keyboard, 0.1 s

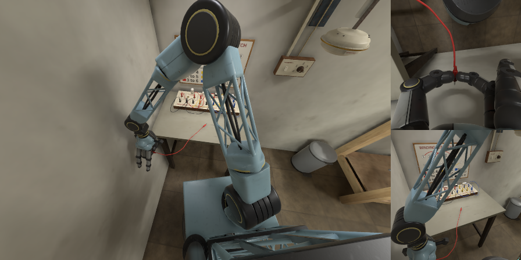R -266 739 364, 2 99 -10, -30 -9 -95, 2, tips 0 -15 157, 30 104 173, 0 10 160, -30 99 175. Base. Camera 786, 0 81 59, 100 0 0

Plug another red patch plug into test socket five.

> d12 r2 w29 k2 e6 l1 x2
